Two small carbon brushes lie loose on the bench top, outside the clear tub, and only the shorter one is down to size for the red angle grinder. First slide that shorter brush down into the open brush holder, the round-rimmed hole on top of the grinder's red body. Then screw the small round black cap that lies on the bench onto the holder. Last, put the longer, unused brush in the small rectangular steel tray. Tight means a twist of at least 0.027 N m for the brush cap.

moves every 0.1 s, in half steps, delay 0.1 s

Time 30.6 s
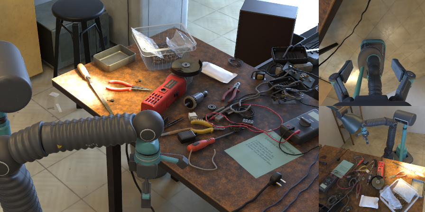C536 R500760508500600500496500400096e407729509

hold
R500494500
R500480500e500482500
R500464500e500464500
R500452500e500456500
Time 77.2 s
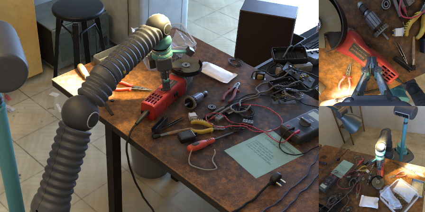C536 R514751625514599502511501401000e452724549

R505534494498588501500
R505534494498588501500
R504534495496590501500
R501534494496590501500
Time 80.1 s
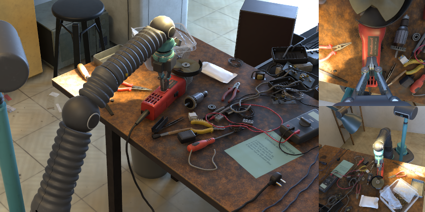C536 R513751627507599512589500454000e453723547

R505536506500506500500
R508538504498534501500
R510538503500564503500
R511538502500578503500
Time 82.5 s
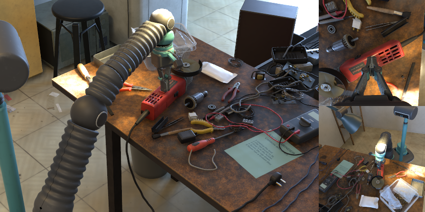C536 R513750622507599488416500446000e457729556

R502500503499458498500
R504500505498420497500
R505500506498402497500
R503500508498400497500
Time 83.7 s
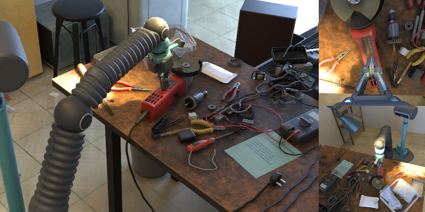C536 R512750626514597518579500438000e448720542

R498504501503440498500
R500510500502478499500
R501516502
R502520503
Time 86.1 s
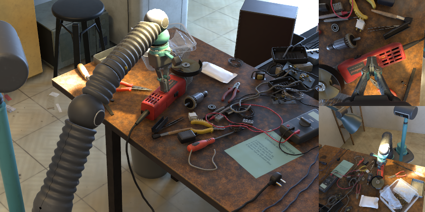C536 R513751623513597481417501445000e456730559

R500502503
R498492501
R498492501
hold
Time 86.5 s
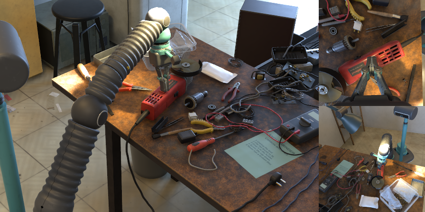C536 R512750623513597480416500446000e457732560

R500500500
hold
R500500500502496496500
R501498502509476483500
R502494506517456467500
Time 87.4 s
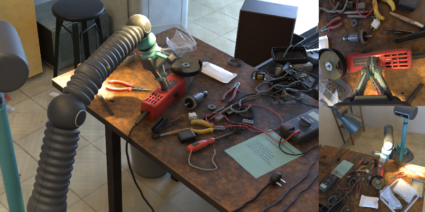C536 R512749625542591503444528422000e442718541

R502512503
R503508500
R503510500
R504512502
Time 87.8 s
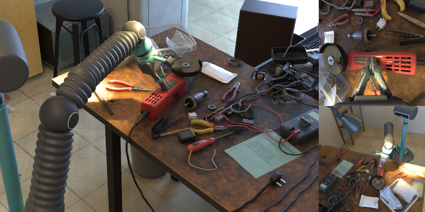C536 R513751625546589509451533420000e439717537

R504512502
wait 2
R501504502
R500500500
R498498497
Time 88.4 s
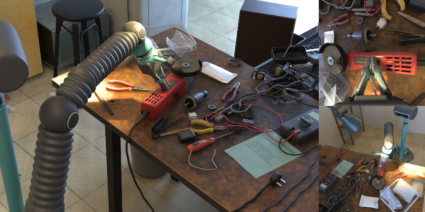C536 R513751625545589509450533420000e439717537

R496498495
R495500494
R496502495
R499506496
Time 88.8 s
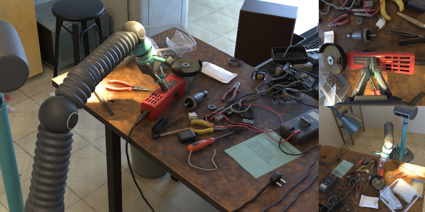C536 R512750624545589509450533420000e439717537

R502510499
R503512500
R504516502
R506518501
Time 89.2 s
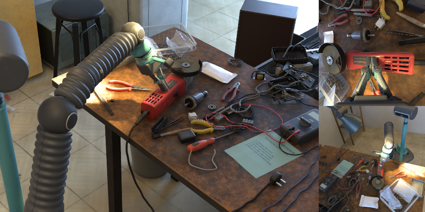C536 R512751624546589509451534420000e439716536

R507520502
R508520504
hold
R509520506
hold
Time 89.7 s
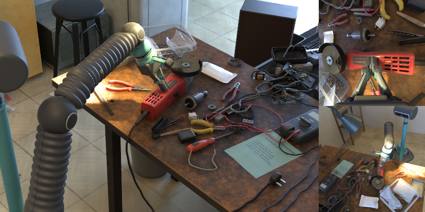C536 R512751624546589509451534420000e439716536

hold
hold
R505516504
R504510502
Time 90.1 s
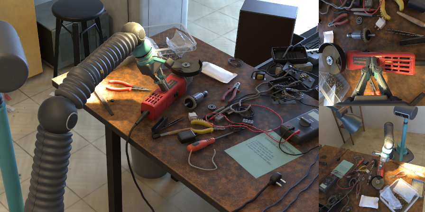C536 R512751624545589509450534420000e439717537

R503504500
R500498500
R499490498
R496482498
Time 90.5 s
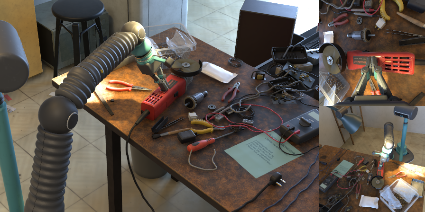C536 R512750624545589509450533420000e439717537

R496486498
hold
hold
R484480502498498504510
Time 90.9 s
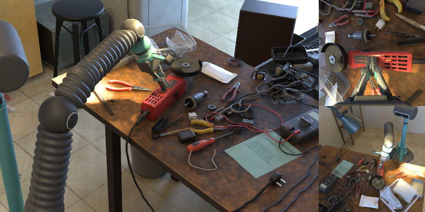C536 R511748624545589508450533420000e439717537

R464464505497494510500
R429478509495488519500
R400504511492482529517
R386514512490478536500
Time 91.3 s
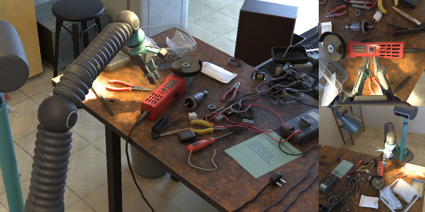C536 R500744626536593508453526416013e438717538

R386516512490476536500
R389524512488476534500
R397536510487476533500
R425552507489482526500
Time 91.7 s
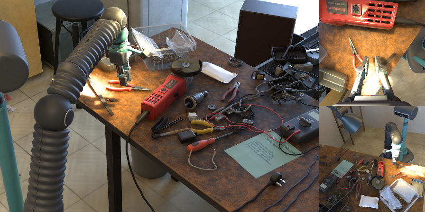C536 R476748628511599504464508407017e436717539

R452560504493490518500
R478552501
R493538500498498504500
R499518498
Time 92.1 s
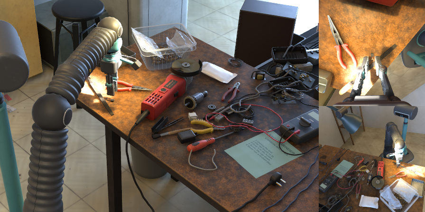C536 R468759629500600500470500405017e434717539

hold
hold
R500500500
R500502500
R500512500
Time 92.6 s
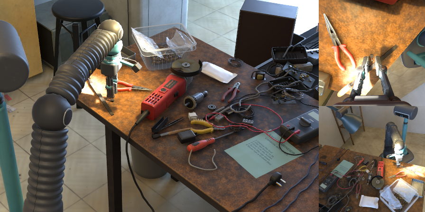C536 R467761629500600500470500404017e434717539

R500520500
R502522499
R502518499
R500514500
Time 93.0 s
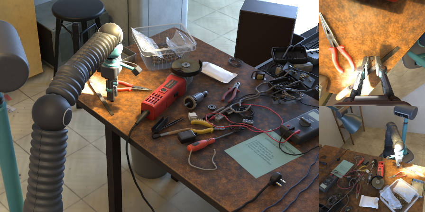C536 R468764629500600500470500404017e434717539

R499510498500498500500
R499508498
R500506500500500500483
hold
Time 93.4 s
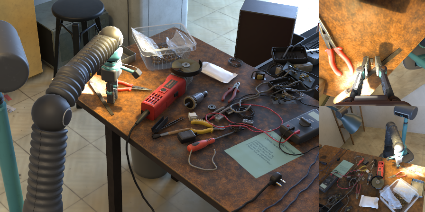C536 R468767629500600500471500404017e434716538

hold
hold
hold
hold
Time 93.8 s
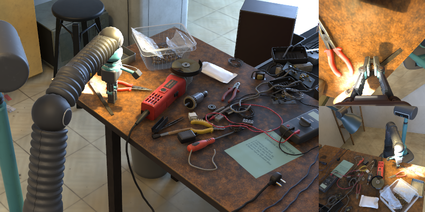C536 R468767629500600500471500404008e434716539

hold
hold
R500470503502502499500
R501440512504506499500
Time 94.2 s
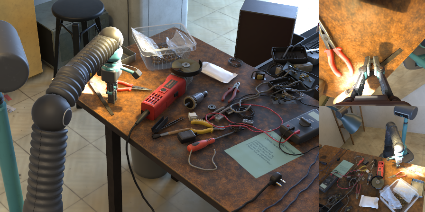C536 R468767629500600500471500404008e434716539

R500424540510520497500
R500430573516536495500
R497442598520546497500
R495456609526554501500
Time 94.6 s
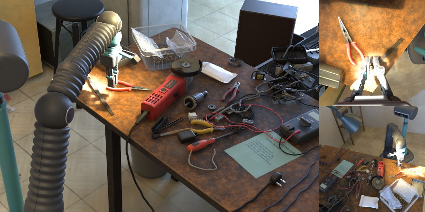C536 R467751640503600508454509412008e436721549

R496474616528558504500
R495488619530558507500
R495500622530558510500
R495504622533558513500
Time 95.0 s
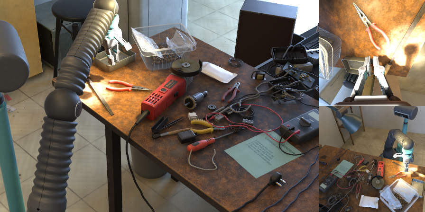C536 R467746661507597523425520437008e438728562

R495512622535556516500
R495522615533552517500
R497548585521538514500
R499568551506522511500
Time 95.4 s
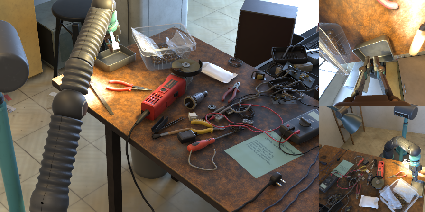C536 R465749686510591541405521477008e440740579

R499566521498510507500
R499556506495504504500
R499534496496502501500
R500520497
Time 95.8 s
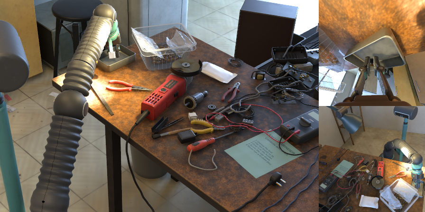C536 R465762693509591541402516487008e439742580

R499508498
hold
hold
hold
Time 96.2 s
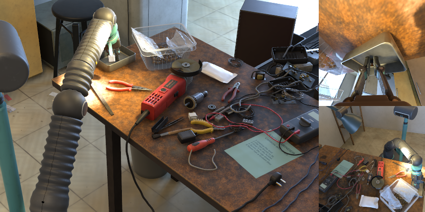C536 R465765693509591540402515488008e439741580

R500500500500500500510
R500500500500500500509
hold
hold
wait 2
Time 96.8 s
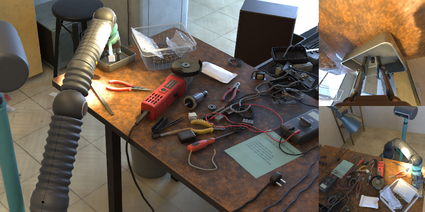C536 R465765693509591540402515488017e439741580

R502496499
R500480500503500500500
R501456502507500500500
R499428498510500497500
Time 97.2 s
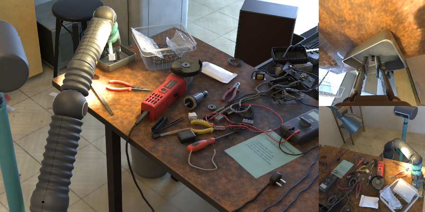C536 R465762693509591541402516488017e439741580

R497412487512500496520
R489420456506500498500
R483436425496500501535
R480456412491500502500
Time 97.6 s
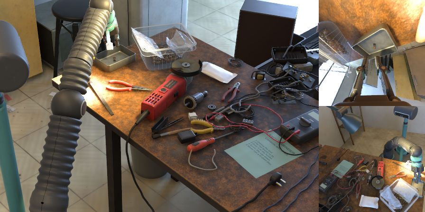C536 R464746687511588546402518489017e439739577

R481474416491500502540
R484484429492500503533
R488492448494500502500
R495496474496500501500
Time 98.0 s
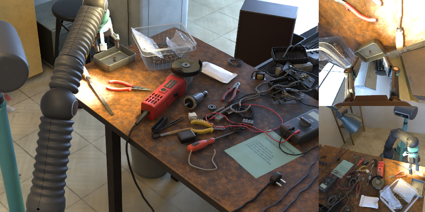C536 R460740669509591541402516488060e434725559

hold
R500502500
hold
hold
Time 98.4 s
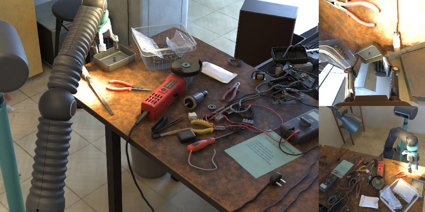C536 R459740668509591540402515488060e434725558

hold
hold
hold
hold
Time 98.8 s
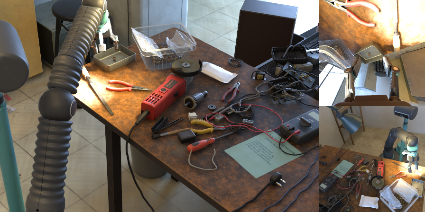C536 R459740668509591540402515488059e434725558

hold
hold
hold
hold
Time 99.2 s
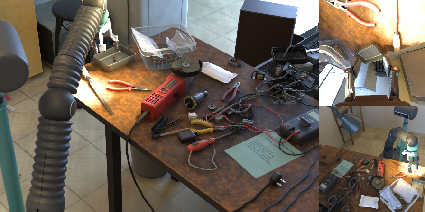C536 R459740668509591540402515488059e434725558

done
